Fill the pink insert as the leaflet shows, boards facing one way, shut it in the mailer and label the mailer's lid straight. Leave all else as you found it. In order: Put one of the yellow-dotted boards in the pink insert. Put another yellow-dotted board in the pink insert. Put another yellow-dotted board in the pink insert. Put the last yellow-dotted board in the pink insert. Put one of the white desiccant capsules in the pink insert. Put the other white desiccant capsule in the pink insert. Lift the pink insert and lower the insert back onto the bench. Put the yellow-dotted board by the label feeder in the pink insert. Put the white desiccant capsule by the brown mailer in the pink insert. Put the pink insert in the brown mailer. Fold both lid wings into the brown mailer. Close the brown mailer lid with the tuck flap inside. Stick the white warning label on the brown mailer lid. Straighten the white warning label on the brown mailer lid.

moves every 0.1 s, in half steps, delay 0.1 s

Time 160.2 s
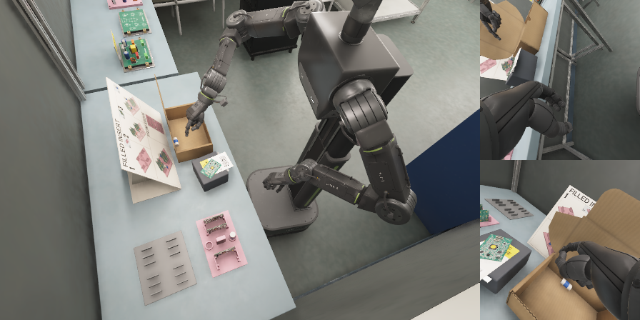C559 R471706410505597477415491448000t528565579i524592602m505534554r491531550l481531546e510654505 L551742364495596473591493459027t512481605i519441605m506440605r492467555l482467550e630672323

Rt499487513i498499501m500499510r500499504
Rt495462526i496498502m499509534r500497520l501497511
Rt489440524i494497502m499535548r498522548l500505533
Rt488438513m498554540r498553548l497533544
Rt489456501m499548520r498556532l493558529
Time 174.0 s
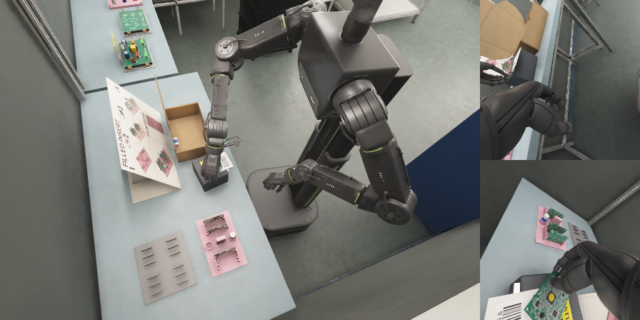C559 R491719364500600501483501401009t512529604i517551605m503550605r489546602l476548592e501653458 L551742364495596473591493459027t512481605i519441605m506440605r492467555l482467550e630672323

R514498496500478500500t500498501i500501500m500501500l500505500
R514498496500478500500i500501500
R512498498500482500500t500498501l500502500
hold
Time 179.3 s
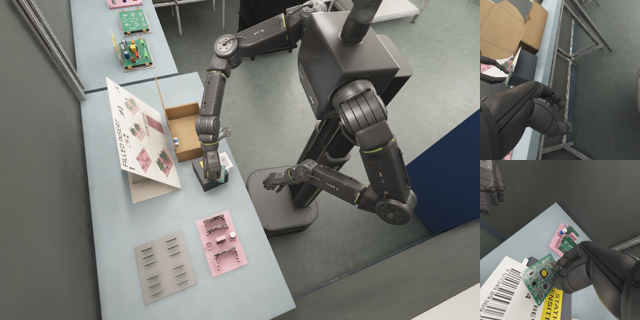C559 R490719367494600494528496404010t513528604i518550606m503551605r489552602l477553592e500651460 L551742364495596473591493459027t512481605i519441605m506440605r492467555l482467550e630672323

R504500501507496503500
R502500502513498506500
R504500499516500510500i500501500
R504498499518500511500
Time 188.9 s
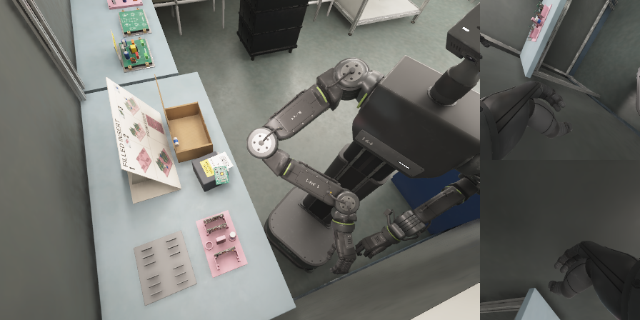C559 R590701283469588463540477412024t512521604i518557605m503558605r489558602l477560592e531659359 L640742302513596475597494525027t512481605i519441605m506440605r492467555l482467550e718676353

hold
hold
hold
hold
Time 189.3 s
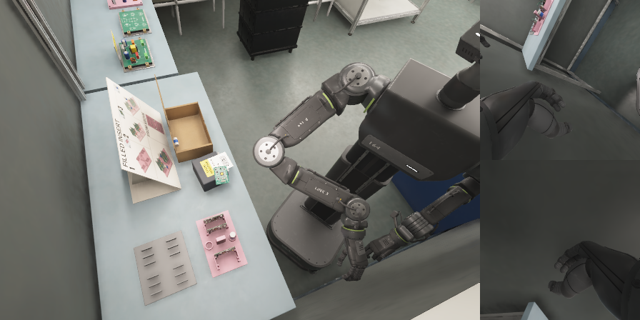C559 R594701281470588462542477412024t512521604i518557605m503558605r489558602l477560592e532659357 L642742301513596476596493527027t512481605i519441605m506440605r492467555l482467550e720676353

hold
hold
R502506502e500508500 L502508502e500508500
R498522502e500524500 L498522502e500524500
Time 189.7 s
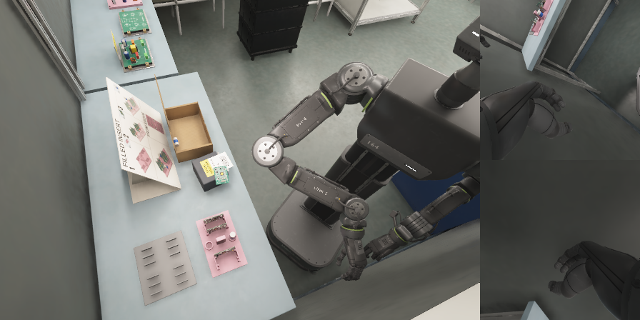C559 R594701281470588462542477412024t512521604i518557605m503558605r489558602l477560592e532659357 L642742301513596476596493527027t512481605i519441605m506440605r492467555l482467550e720676353

R498540502e500540500 L498540502e500540500
R498550502e500550500 L498550502e500550500
R500550502e500552500 L500550502e500552500
R502538502e500540500 L500536502e500540500
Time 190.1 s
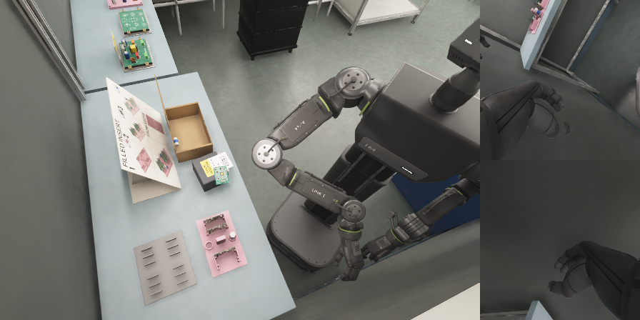C559 R593707281470588462542477412024t512521604i518557605m503558605r489558602l477560592e532664357 L642747301514596476596493527027t512481605i519441605m506440605r492467555l482467550e720681353

Le500522500
hold
L502502502
hold
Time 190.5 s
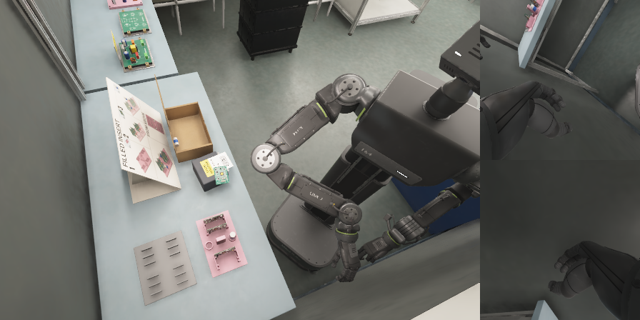C559 R593711281470588462542477412024t512521604i518557605m503558605r489558602l477560592e532669357 L642752301514596476596493527027t512481605i519441605m506440605r492467555l482467550e720686353

hold
L500500502
R494498503
R457500513491498495500
R410502522482496491500
R373504530475494486500
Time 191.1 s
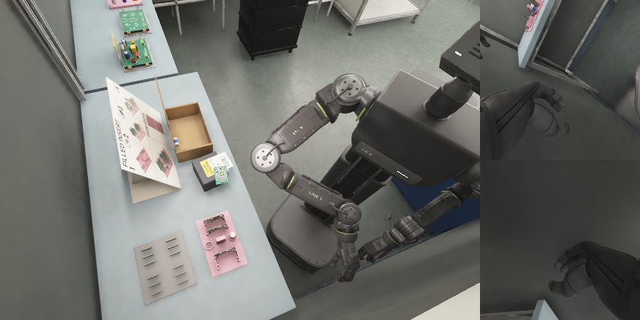C559 R592711281470587461542476413024t512521604i518557605m503558605r489558602l477560592e531669358 L642752301513596476596493527027t512481605i519441605m506440605r492467555l482467550e720686353

R354504537473492484500e437478652
R353506541471494484500e455482655
R353506543470496487500
R359508554468504487500
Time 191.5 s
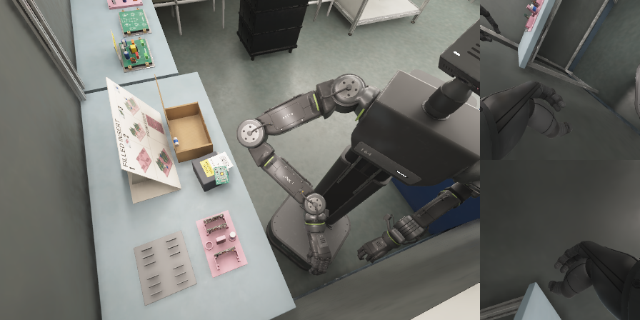C559 R571712286479583448542460419024t512521604i518557605m503558605r489558602l477560592e521666381 L642752301514596476596493527027t512481605i519441605m506440605r492467555l482467550e720686352

R367510567466510489500
R381512583466520491500
R395514593467528495500e596578659
R412516601469538497500e616578644
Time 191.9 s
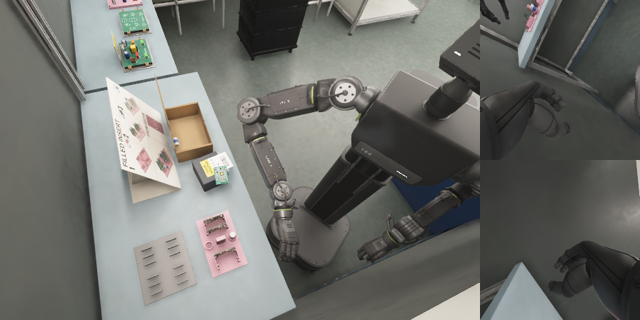C559 R549712294483573434535442427024t512521604i518557605m503558605r489558602l477560592e524671407 L642752301514596476596493527027t512481605i519441605m506440605r492467555l482467550e720686352

R429518600471544498500e612560622
R446516597474546500500e590532597
R462512593474548500500
R473510587474548500500
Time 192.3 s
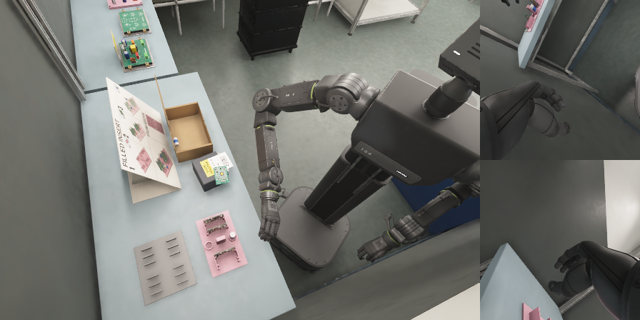C559 R535715312468562428517429432024t512521604i518557605m503558605r489558602l477560592e543680431 L642752301513596476596493527027t512481605i519441605m506440605r492467555l482467550e720686352

R479510584474548500500
R483510584476550500500
R484508581478550499500
R486508581478550499500
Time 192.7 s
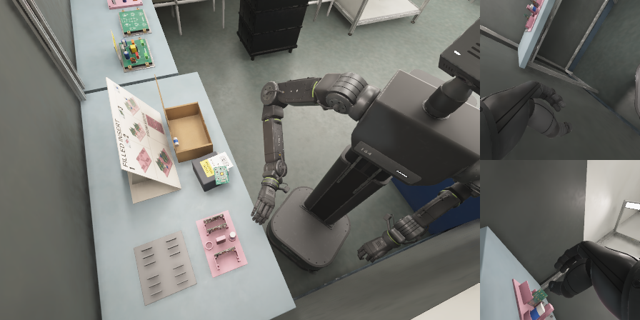C559 R531716324452553430502421439024t512521604i518557605m503558605r489558602l477560592e548680437 L642752301514596476596493527027t512481605i519441605m506440605r492467555l482467550e720686352

R486508581478550499500
R486508581478550499500
R486508581478550499500
R486508581478550499500
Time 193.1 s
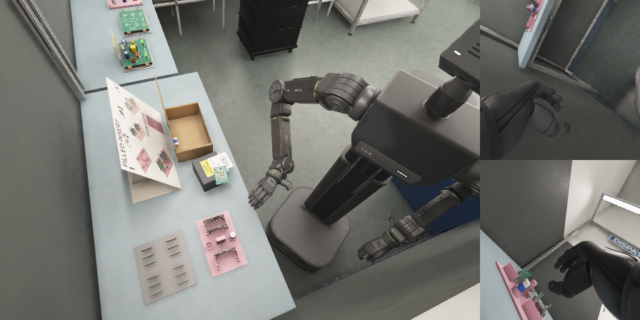C559 R528717339433545441485414452024t512521604i518557605m503558605r489558602l477560592e559682443 L642752301514596476596493527027t512481605i519441605m506440605r492467555l482467550e720686352

R486510581478550499500
R484508581478552499500e580526510
R485508583478552499500e600530507
R483508586478552499500e616532502
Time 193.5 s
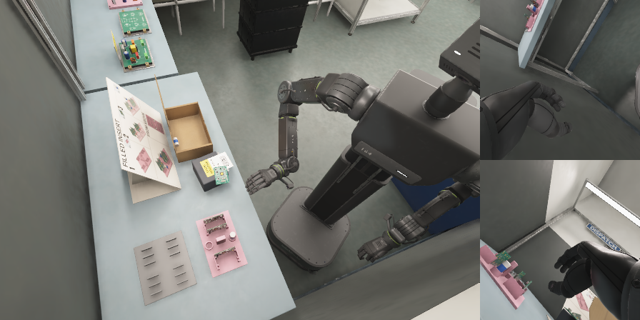C559 R525718351421539453475409466024t512521604i518557605m503558605r489558602l477560592e567685445 L642752301514596475596493527027t512481605i519441605m506440605r492467555l482467550e720686353

R481510586478550499500e620530493
R467514574482544499500e608530479
R452518556486536500500e576530470
R438520532490524500500
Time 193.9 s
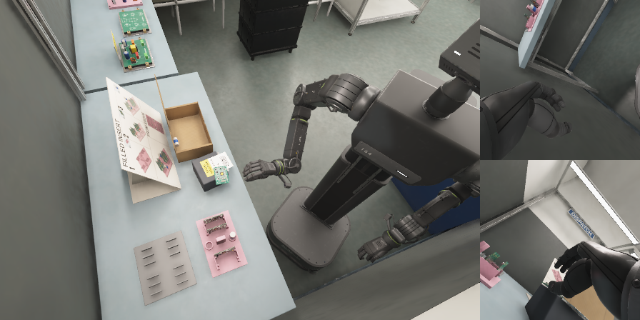C559 R522719364411535471468406485024t512521604i518557605m503558605r489558602l477560592e584689445 L642752301513596475596493527027t512481605i519441605m506440605r492467555l482467550e720686353

R435520510
R451514499498508498500
R473508496
hold
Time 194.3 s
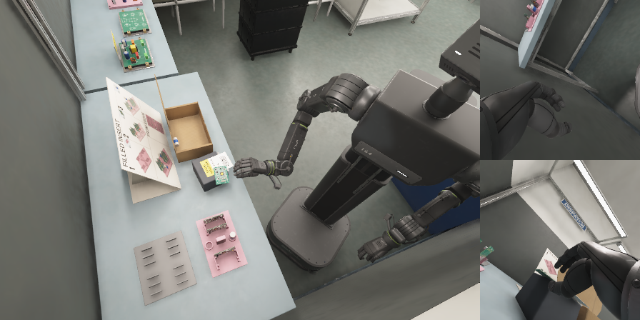C559 R512722368408534479467406492024t512521604i518557605m503558605r489558602l477560592e587693440 L642752301513596475596493527027t512481605i519441605m506440605r492467555l482467550e720686353

hold
R500500500
hold
R493500497
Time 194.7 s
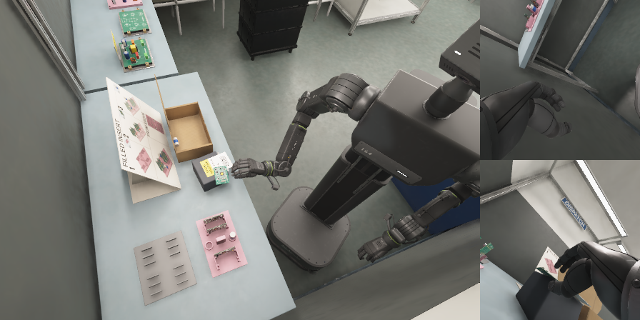C559 R511722368408534480466406493024t512521604i518557605m503558605r489558602l477560592e586694439 L642752301513596475596493527027t512481605i519441605m506440605r492467555l482467550e720686353

R483500493500500502500
R474500490
R470500490
R470500490
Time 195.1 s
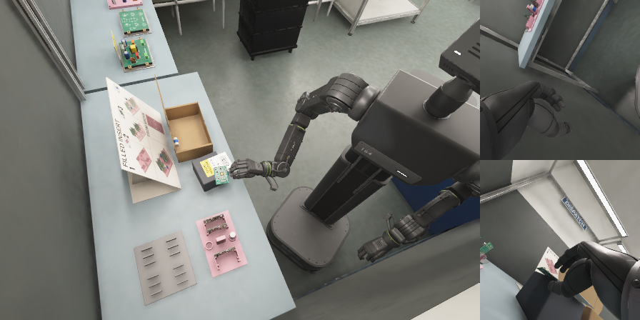C559 R509722367408534480467406493024t512521604i518557605m503558605r489558602l477560592e585694438 L642752301513596475596493527027t512481605i519441605m506440605r492467555l482467550e720686353

R472500492
R479500493
hold
hold
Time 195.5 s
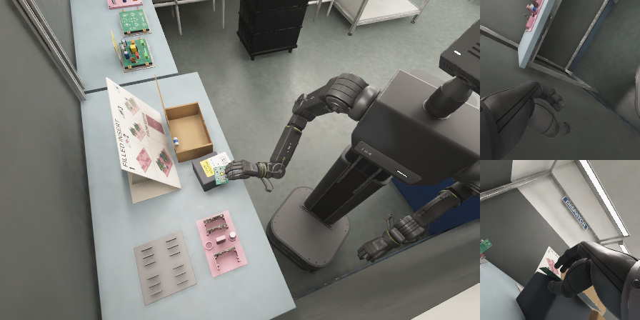C559 R504722366408534480467406493024t512521604i518557605m503558605r489558602l477560592e582695436 L642752301513596475596493527027t512481605i519441605m506440605r492467555l482467550e720686353

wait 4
R500500498
hold
hold
R500500498t500505500i500495500m500495500r500495500l500495500
hold
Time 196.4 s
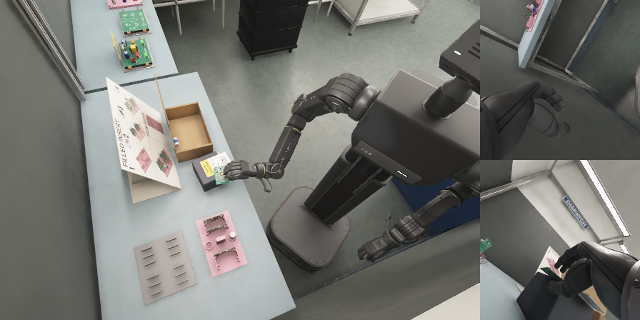C559 R503722366408534480467406493024t512521604i518557605m503558605r489558602l477560592e582696436 L642752301513596475596493527027t512481605i519441605m506440605r492467555l482467550e720686353

Ri500494500r500495500l500495500
Rt500504500i500494500m500495500r500495500l500494500
Rt500503500i500494500m500495500r500495500l500494500
Rt500503500i500494500m500495500r500495500l500494500
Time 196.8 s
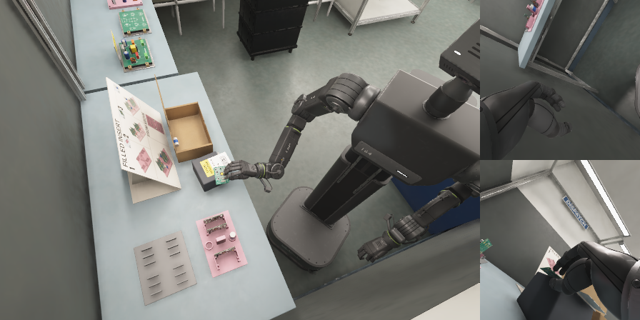C559 R503722366408534480467406493010t512527604i518549606m503551605r489550602l476552592e582696436 L642752301513596475596493527027t512481605i519441605m506440605r492467555l482467550e720686353

Rt500504500i500494500m500495500r500494500l500494500
Rt500504500i499494499m500495500r500494500l500494500
Rt500504500m500495500r500495500
Rt500504500i500498499m500495500r500500499
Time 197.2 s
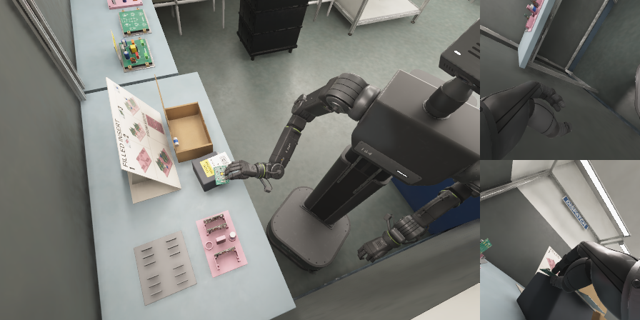C559 R503722365408534480467406493002t513531604i518544606m503546605r489546603l476546592e582696436 L642752301513596475596493527027t512481605i519441605m506440605r492467555l482467550e720686353

Rt500503499i500496499m500500499r501498499l501495500
Rt501507497i500494498m500499498r501497499
Rt501512495i499492497m501498498r501498499
Rt501511496r500498499
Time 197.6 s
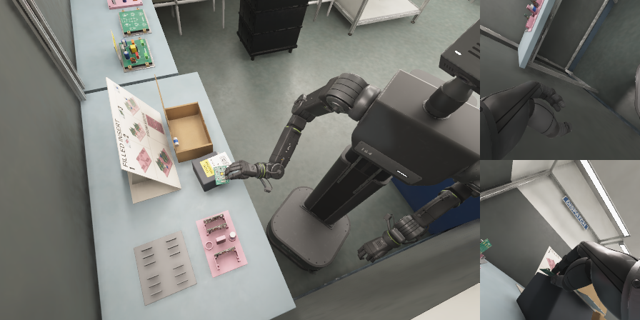C559 R503722366408534480467406493000t513532604i518543606m503545605r490545603l477541592e582696436 L642752301513596475596493527027t512481605i519441605m506440605r492467555l482467550e720686353

R500496498i499491497m501497499
R500486498
R500470500
R500452500t501511496
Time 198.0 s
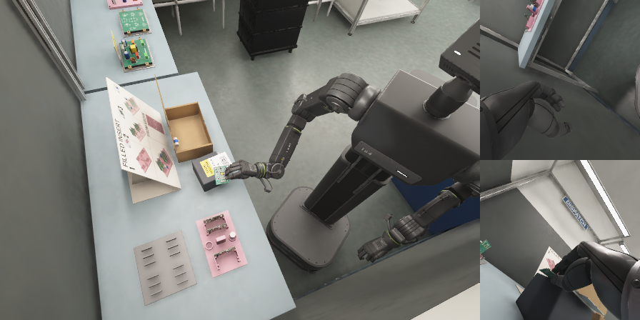C559 R503720365408534480467406493000t513532604i518542605m504544604r489544602l477540592e582695436 L642752301514596475596493527027t512481605i519441605m506440605r492467555l482467550e720686353

R502438500
R500428500
R502434500
R500456500
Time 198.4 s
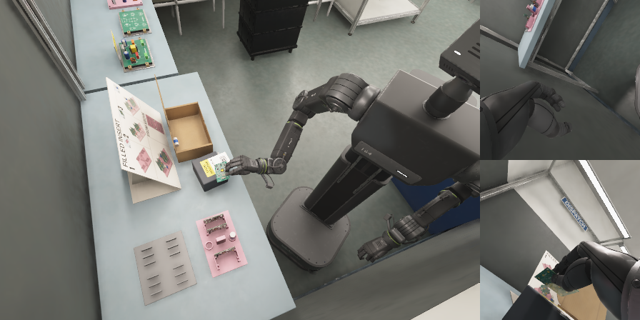C559 R503711365408534480467406492000t513533604i518542605m504544604r489544602l477540592e583693439 L642752301514596475596493527027t512481605i519441605m506440605r492467555l482467550e720686353

hold
R500492498
hold
hold
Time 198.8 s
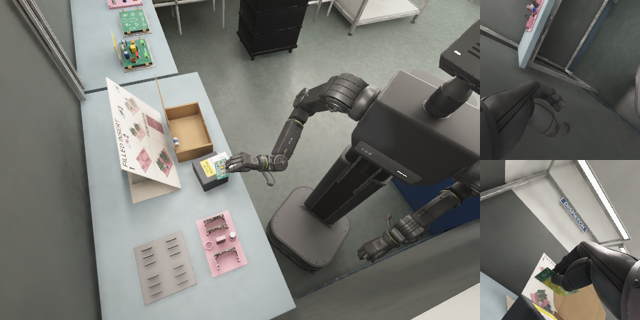C559 R503707365408534480467406492000t513533604i518542605m504544604r489544602l477540592e583692441 L642752301513596475596493527027t512481605i519441605m506440605r492467555l482467550e720686353

R497490478506490497500
R494480459513482492500
R491470443519474489500
R490466437521472489500
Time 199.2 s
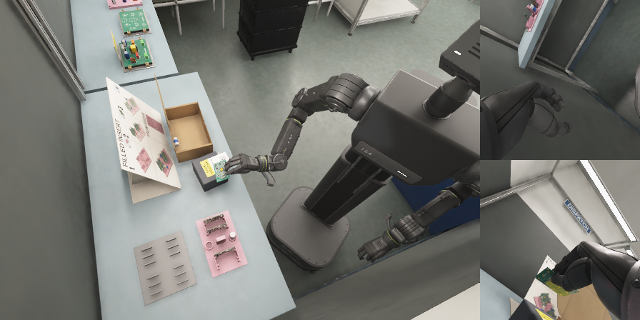C559 R503706362410537476465407487000t513533604i518542605m504544604r489544602l477540592e582692441 L642752301513596475596493527027t512481605i519441605m506440605r492467555l482467550e720686353

R492466434522470488500
R492464434522470488500
R492464434522470486500
R492464434520470487500
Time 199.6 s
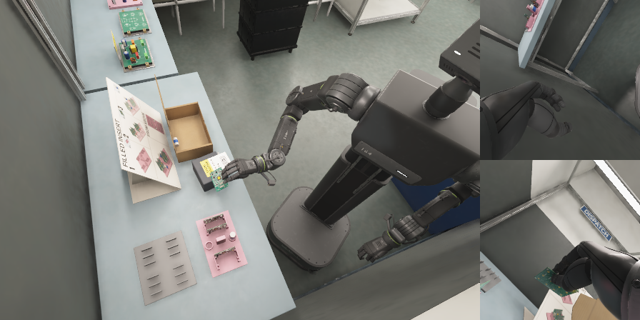C559 R501701351417546468462412470000t513533604i518542605m504544604r489544602l477540592e575690441 L642752301513596475596493527027t512481605i519441605m506440605r492467555l482467550e720686353

R492466434520468487500
R494468434521468489500
R494470436522468488500
R494472438522470488500
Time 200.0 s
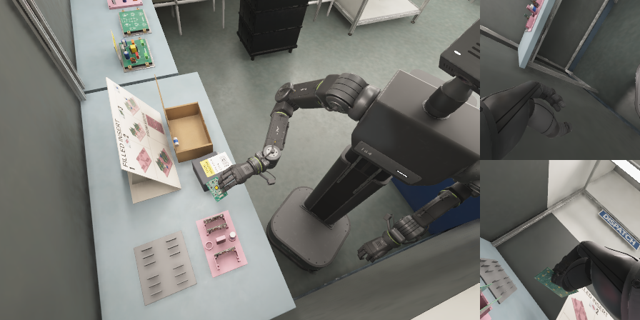C559 R500696340427556460463419454000t513533604i518542605m504544604r489544602l477540592e563686441 L642752301513596475596493527027t512481605i519441605m506440605r492467555l482467550e720686353

R495476440522470486500
R497478440522470486500
R497480442522470486500t502511496m499499500
R499484443522470488500
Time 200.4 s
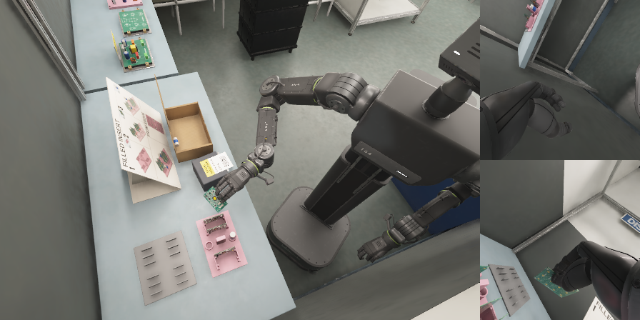C559 R499692330439566457467429439000t513533604i518542605m504544604r489544602l477540592e546677438 L642752301514596475596493527027t512481605i519441605m506440605r492467555l482467550e720686353

R500488445522470488500
R500490447522470488500
R502494447520470487500
R502496449520472487500
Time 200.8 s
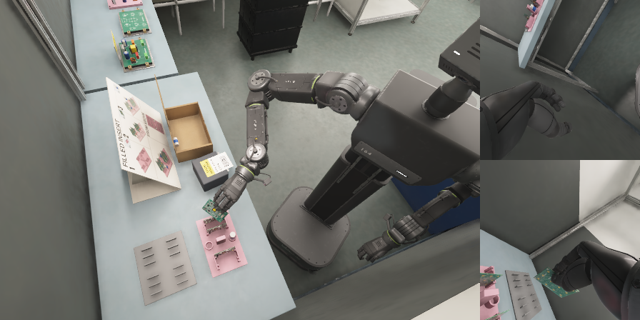C559 R499691321450575457474439425000t513533604i518542605m503544605r489544602l477540592e533666433 L642752301514596475596493527027t512481605i519441605m506440605r492467555l482467550e720686353

R504502451520472487500
R505504453522470486500
R507508454522470486500
R509512454522470486500
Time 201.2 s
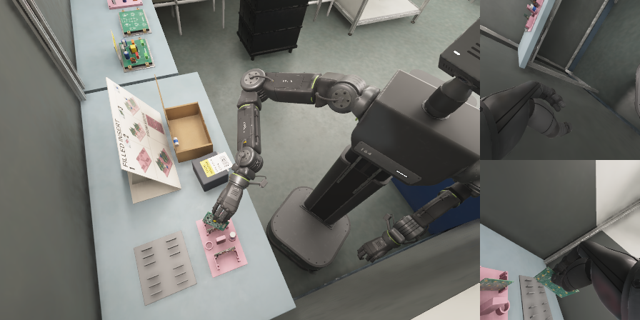C559 R500692312465585460484452414000t513533604i518542605m503544605r489544602l477540592e524658424 L642752301514596475596493527027t512481605i519441605m506440605r492467555l482467550e720686353

R511516456520470487500
R514520457520470487500
R514522459520470487500
R516524461521470489500
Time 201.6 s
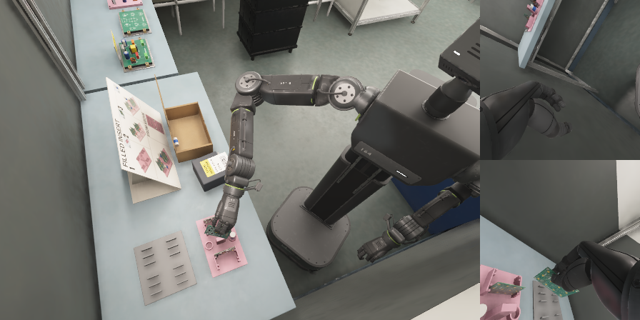C559 R502696305477591466496464407000t513533604i518542605m503544605r489544602l477540592e519656415 L642752301514596475596493527027t512481605i519441605m506440605r492467555l482467550e720686353

R517528463521472489500
R518530463521472489500
R518530463522470486500
R518530463522470486500
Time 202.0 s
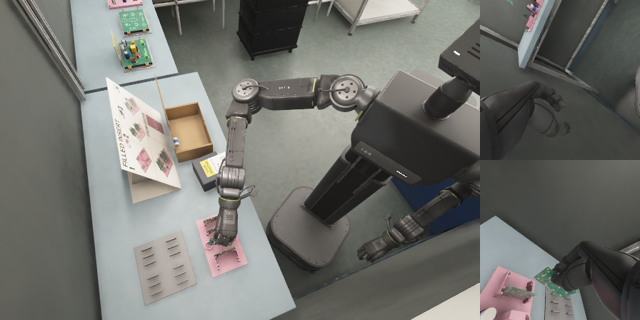C559 R504701300487595473507473404000t513533604i518542605m503544605r489544602l477540592e517655408 L642752301514596475596493527027t512481605i519441605m506440605r492467555l482467550e720686353

R518530463520470487500
R518532463521470489500
R518538461521470489500
R518544463521472489500
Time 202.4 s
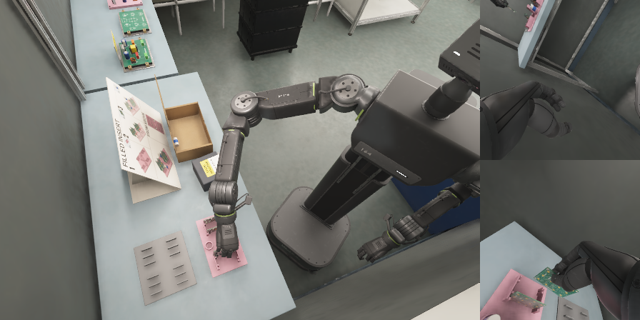C559 R507706294498599484522484404000t513533604i518542605m503544605r489544602l477540592e517658396 L642752301514596476596493527027t512481605i519441605m506440605r492467555l482467550e720686353

R517556469517478491500
R513562480511484494500
R509550491
hold
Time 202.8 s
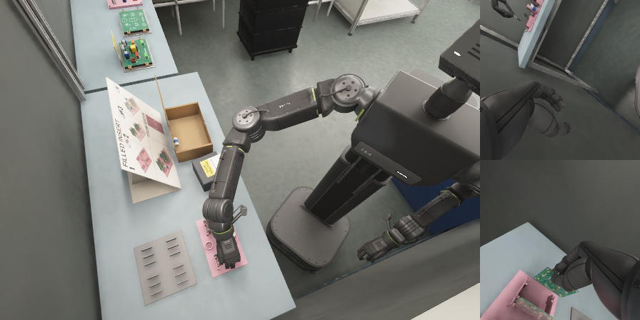C559 R510716289505600493533491406000t513533604i518542605m503544605r489544602l477540592e519662384 L642752301514596476596493527027t512481605i519441605m506440605r492467555l482467550e720686353

hold
hold
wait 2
R502498500502500500500
R502502502500500500500
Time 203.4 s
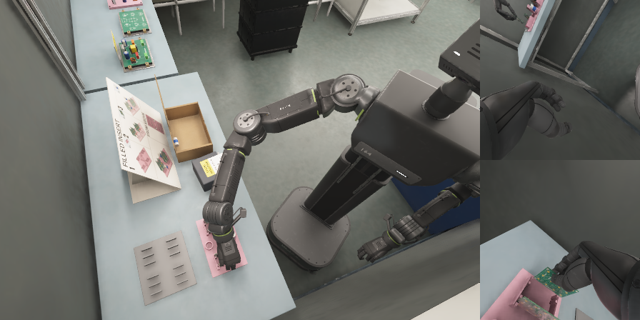C559 R510718289505600493534492406000t513533604i518542605m503544605r489544602l477540592e520664382 L642752301514596476596493527027t512481605i519441605m506440605r492467555l482467550e720686353

R501508504
R501514504498500500500
R501518504498500500500
R503522504
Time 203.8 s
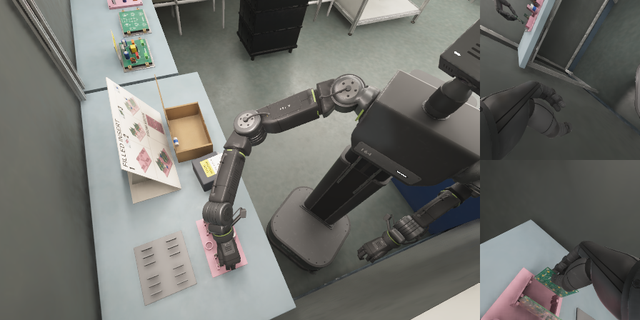C559 R510719289505600493534492406000t513533604i518542605m503544605r489544602l477540592e520664382 L642752301514596476596493527027t512481605i519441605m506440605r492467555l482467550e720686353

R502526502498500500500
R502530502t501510497m501498499
R502534500
R502528502
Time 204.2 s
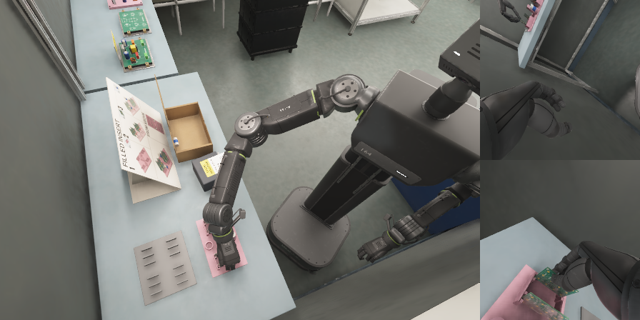C559 R510724290505600492534491406000t513533604i518542605m503544605r489544602l477540592e521666382 L642752301514596476596493527027t512481605i519441605m506440605r492467555l482467550e720686353

R502518502e501502496
R502508502
hold
hold
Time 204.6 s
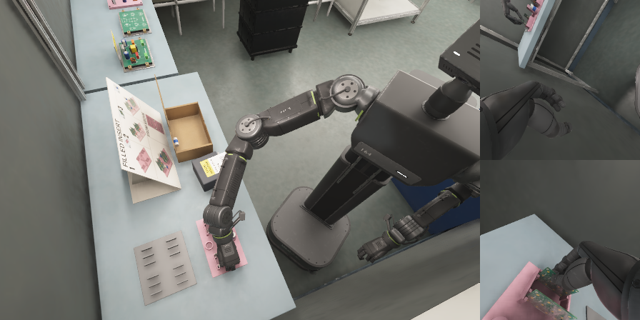C559 R510728290505600492534491406000t513533604i518542605m504544605r489544602l477540592e522667381 L642752301514596476596493527027t512481605i519441605m506440605r492467555l482467550e720686353

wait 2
Rt501511496r501500500
R502498502
R502496502
hold
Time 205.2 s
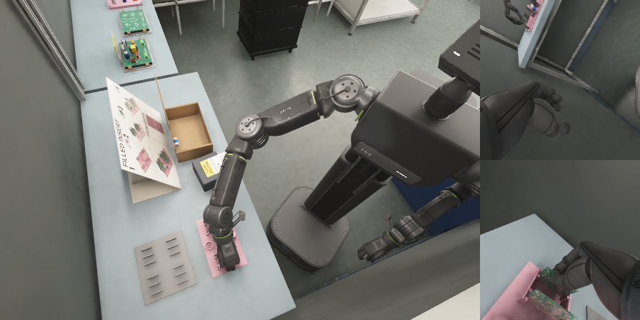C559 R510728290505600492534491406000t513533604i518542605m504544605r490545602l477540592e522667381 L642752301514596476596493527027t512481605i519441605m506440605r492467555l482467550e720686353

hold
R502498502
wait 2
Rt500505498i499496498m500499499
Rt501500500i500501500m500499500
Rt500499500m500501500r500501500l500501500
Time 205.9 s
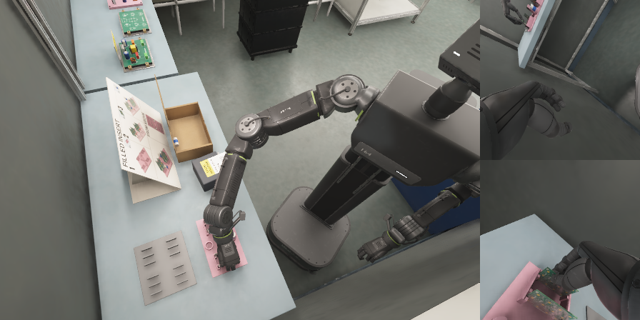C559 R510727290505600492534491406000t513533604i518542605m504544605r490545602l477540592e522667381 L642752301514596476596493527027t512481605i519441605m506440605r492467555l482467550e720686353

Rt500499500i500502501m500502500r500502500l500502500
Rt500499500i500503501m500503500r500504500l500503500
Rt500498499i500506501m500504500r500504500l500504500
Rt500493500i500512500m500507501r500507500l500510500
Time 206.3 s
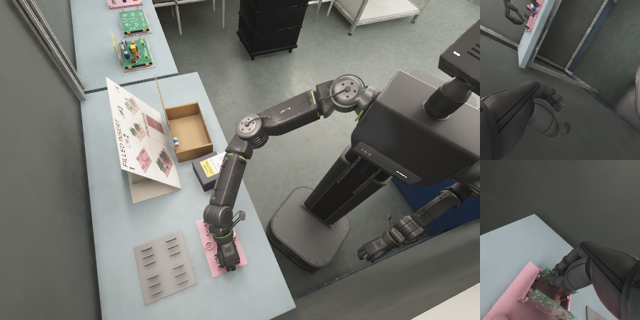C559 R510727290505600492534491406001t513530604i518543606m504545605r490546602l477541592e522667381 L642752301514596476596493527027t512481605i519441605m506440605r492467555l482467550e720686353

Rt500494500m500506500l500510500
Rt500497501i500509500l500507500
Rt500501500i500502499r499501500l500506500
R502486502
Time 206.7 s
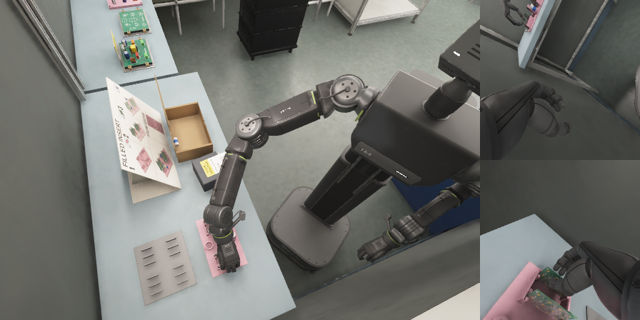C559 R510727290505600492534491406016t513524604i518554606m504552605r490553602l477551592e522667381 L642752301514596476596493527027t512481605i519441605m506440605r492467555l482467550e720686353

R502464502t500501500
R502438502498500500500
R502420502
R502428502
